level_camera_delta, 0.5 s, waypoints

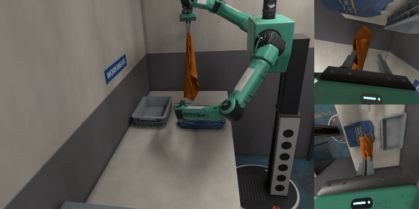R 194 313 1819, 0 100 -1, -98 0 19, 3. L 125 767 1606, 19 16 97, -98 0 20, 61. Base. Camera 1016, -4 43 90, 100 9 0

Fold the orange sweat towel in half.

R501500497500501500501 L500501502502500500500 B500500500
